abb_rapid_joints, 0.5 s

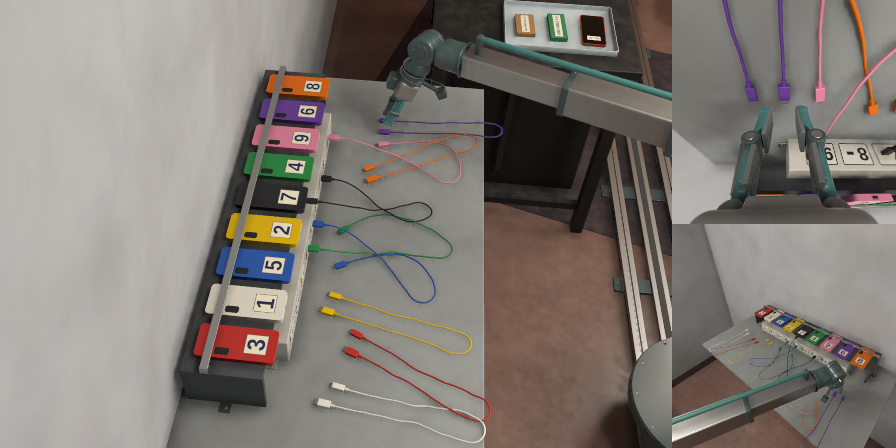R joints 24 88 221 221 10 -71 -31, 949 -366 59, 34 3 -94, -8 100 0, 25. Torso joints 613. Base. Camera 903 1226 1434, 8 -66 -75, -99 -11 0
MoveAbsJ [24.4,88.1,221.3,221.3,10.0,-70.8,-30.9], vmax, fine, tool0;
g_MoveTo 25.1;
Set_torso [613.0];
Set_base [0.0,0.0,0.0];

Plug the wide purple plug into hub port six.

MoveAbsJ [24.3,85.6,223.1,223.1,10.1,-68.3,-31.2], vmax, fine, tool0;
Set_base [0.0,-0.2,0.0];
